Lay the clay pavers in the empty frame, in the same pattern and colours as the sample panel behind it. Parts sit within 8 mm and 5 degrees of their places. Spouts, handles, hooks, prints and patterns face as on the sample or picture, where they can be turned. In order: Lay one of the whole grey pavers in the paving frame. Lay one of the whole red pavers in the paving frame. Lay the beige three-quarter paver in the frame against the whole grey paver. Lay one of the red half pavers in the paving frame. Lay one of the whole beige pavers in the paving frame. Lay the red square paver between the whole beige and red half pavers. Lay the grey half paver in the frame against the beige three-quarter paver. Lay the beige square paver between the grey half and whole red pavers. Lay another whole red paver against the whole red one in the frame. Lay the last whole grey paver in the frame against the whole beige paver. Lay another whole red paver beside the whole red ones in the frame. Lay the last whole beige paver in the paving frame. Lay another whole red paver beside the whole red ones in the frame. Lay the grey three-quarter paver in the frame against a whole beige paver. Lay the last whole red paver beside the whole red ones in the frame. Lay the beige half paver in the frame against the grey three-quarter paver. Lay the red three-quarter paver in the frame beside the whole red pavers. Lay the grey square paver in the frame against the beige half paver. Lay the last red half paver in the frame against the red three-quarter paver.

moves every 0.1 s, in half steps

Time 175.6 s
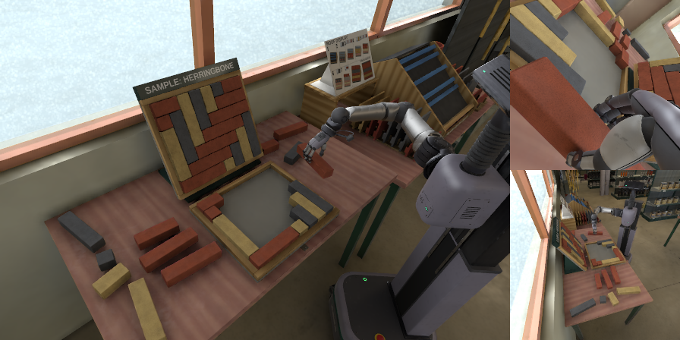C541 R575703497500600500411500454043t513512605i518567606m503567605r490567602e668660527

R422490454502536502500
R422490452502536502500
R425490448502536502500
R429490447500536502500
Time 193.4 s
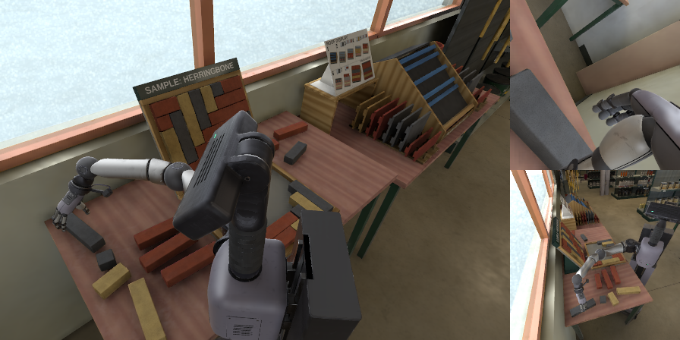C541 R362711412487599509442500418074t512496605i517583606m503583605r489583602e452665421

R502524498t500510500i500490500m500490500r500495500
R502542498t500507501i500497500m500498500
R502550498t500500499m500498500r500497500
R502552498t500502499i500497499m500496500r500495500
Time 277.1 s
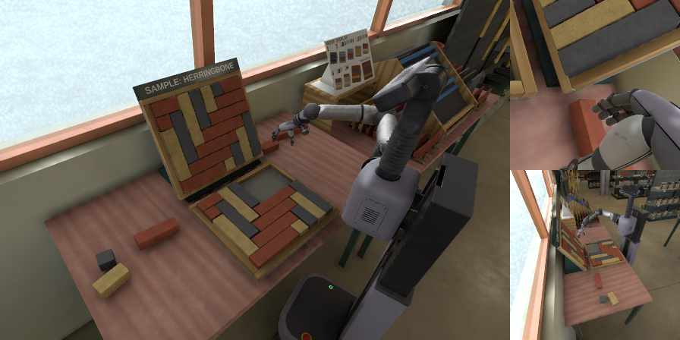C541 R547708535498600500406498534074t512496605i517582605m503583605r490583602e642658512

R551498634498552496500
R549498636500552498500
R544500637500552498500
R542502637502550500500
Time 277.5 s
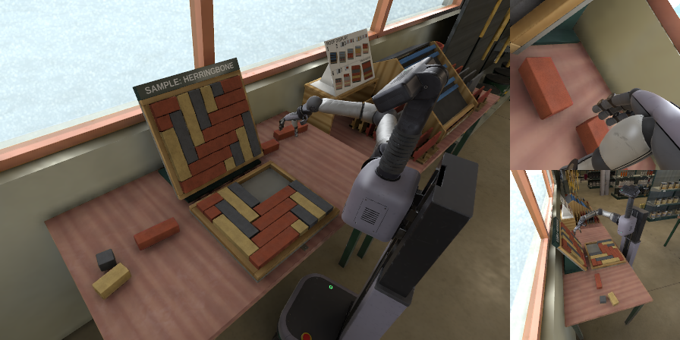C541 R555708556500600499419501559074t512496605i517582605m503583605r490583602e641658512

R537506632502548500500
R534508622502544500500
R528512601502538500500
R522512581502532500500
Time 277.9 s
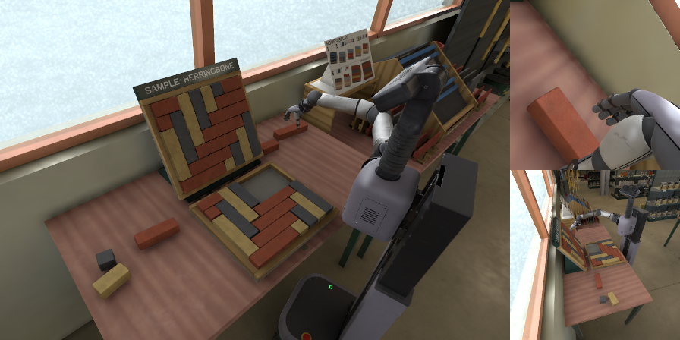C541 R560709576500600499436501577074t512496605i517582605m503583605r490583602e635657513

R514510556502522500500
R509506533
R502502516502506500500
hold
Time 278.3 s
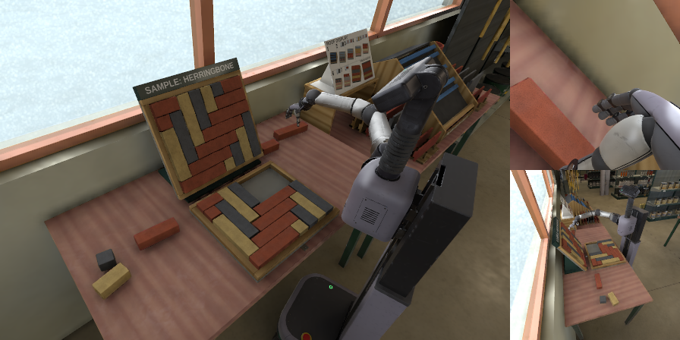C541 R562711583500600500443500582074t512496605i517582605m503583605r490583602e631658514

hold
hold
hold
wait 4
R498512496t500507500i500495500m500492500r500493500
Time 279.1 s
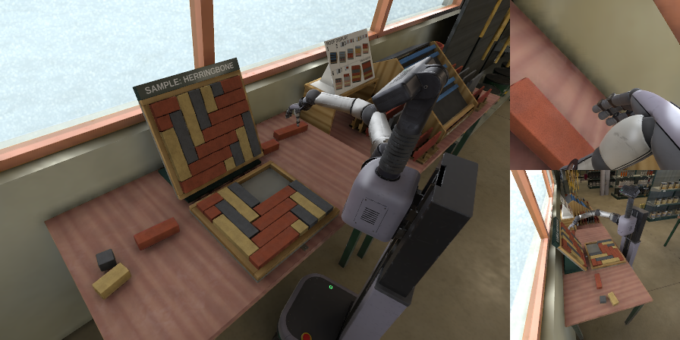C541 R562711584500600500444500583074t512496605i517582605m503583605r490583602e631658514

R498526496t500510500m500490500r500490500
R498542496i500495500m500495500r500496500e494518503
R498550498t500502500i500495500m500496500r500496500e490520503
R498554498t500501500i500495500e488520501
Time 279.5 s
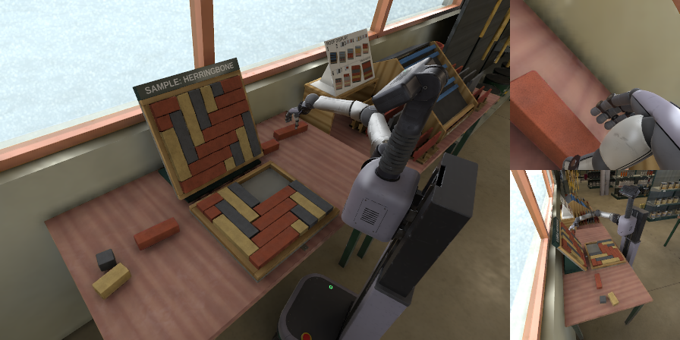C541 R562717583500600500444500583057t513505605i517575605m504574605r490575603e630659514

R498550498t500505500m500497500e488518501
R500540498t500501500m500499500
R500528498t500507500i500495500m500497500
Rt500499500i501500500m500500499
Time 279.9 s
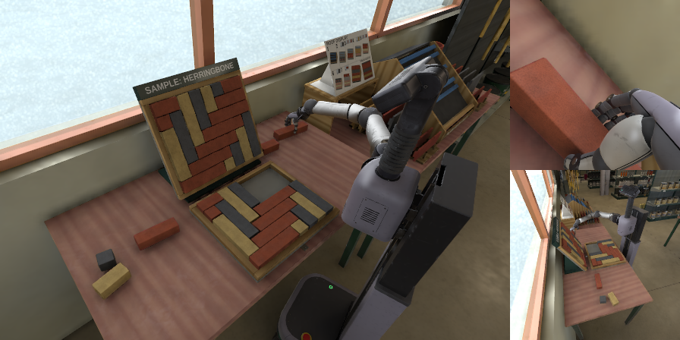C541 R562724583500600500444500583049t513509605i517571605m504572605r490573603e628662514

R500506498i500501500
Rt500497499i500502500m500501500
hold
hold
hold
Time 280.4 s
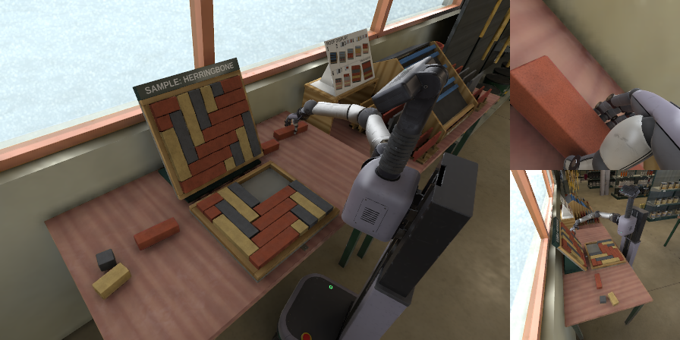C541 R562725584500600500444500583053t513506604i517572605m504572605r490573603e628662514

Rt500505500i500496500m500496500r500496500
Rt500506500i500495500m500495500
Rt500506500i500495500m500495500r500496500
Rt500500501i500495500m500495500r500495500
Rt500506500i500497500m500499500r500494500
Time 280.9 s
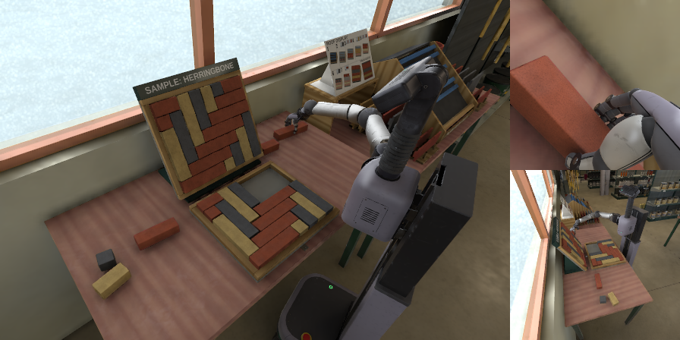C541 R562725584500600500444500583046t513510604i517568605m504568605r490569603e628662514

Rt501518498i500491499m500496499
R500498496t502530493i500486498m500493498r500496499
Rt503531492i500484497m500492498r500496499
Rt503531492i500482497m500490498r500495499
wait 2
R500494498
R500490496
R500480496
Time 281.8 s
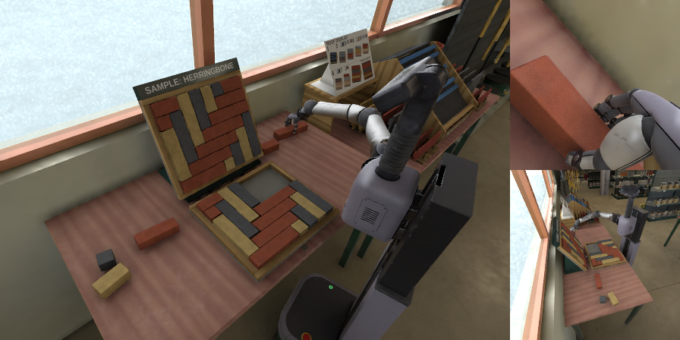C541 R562725583500600500444500583043t513512605i518567605m504568605r489568602e628662514

R500468496
R498452498500502500500
R498438498
R500430496t501531491
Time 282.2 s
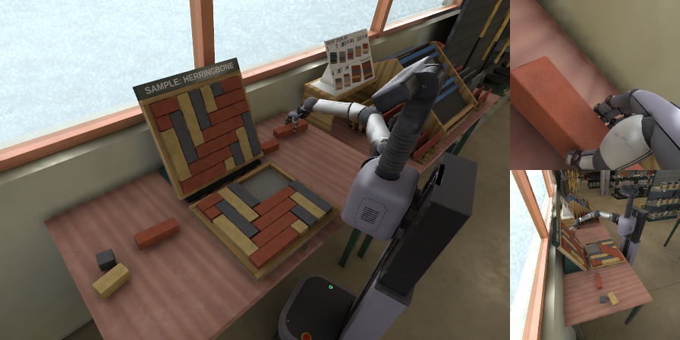C541 R562720584500600500444500583043t514512605i518567606m503567605r489567602e629661514

R500420496
R500422496
R500428496
R500444496
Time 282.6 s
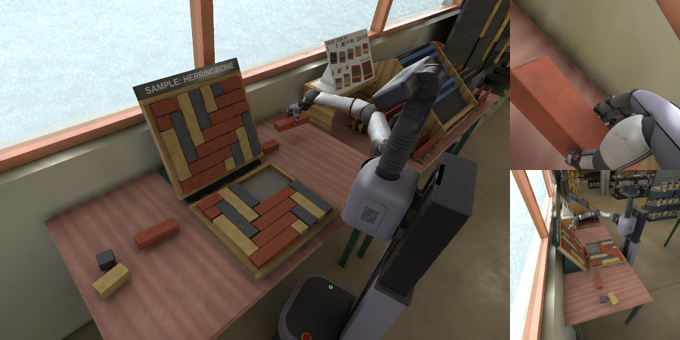C541 R562710584500600500445500583043t514512605i518567606m503567605r489567602e630658514

R500456496
R500470496
hold
hold
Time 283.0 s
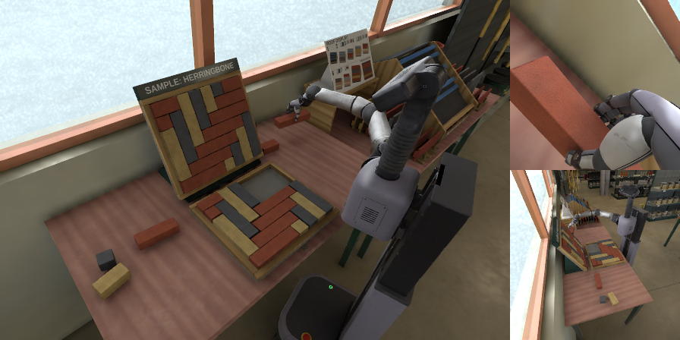C541 R562706584500600499445500583043t514512605i518567606m503567605r489567602e631656514

Rt500531491i499482496
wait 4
R503490494
hold
Rt499531491r501496499
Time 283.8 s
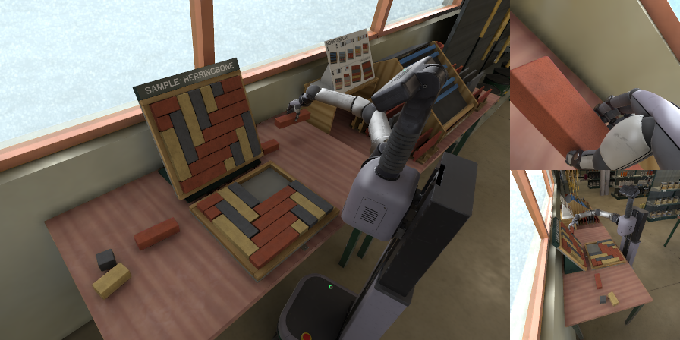C541 R562706584500600500445500583043t513512605i517567605m503567605r489567602e631656514

hold
hold
R498484484
R495478473502498500500
